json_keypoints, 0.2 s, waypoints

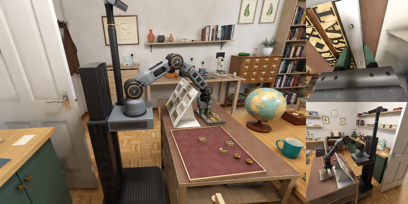R 583 106 46, 0 0 -100, -99 -12 0, 38. Base. Camera 153 -907 574, 3 93 -38, 100 -5 -3
{"arm": {"points": [582.0, 106.1, 166.1, 611.2, 109.3, 46.3, 553.9, 102.7, 46.0]}, "base": [0.0, 0.0, 0.000]}

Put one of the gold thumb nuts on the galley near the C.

{"arm": {"points": [582.1, 106.2, 169.0, 610.7, 109.4, 49.1, 554.3, 102.6, 48.9]}}
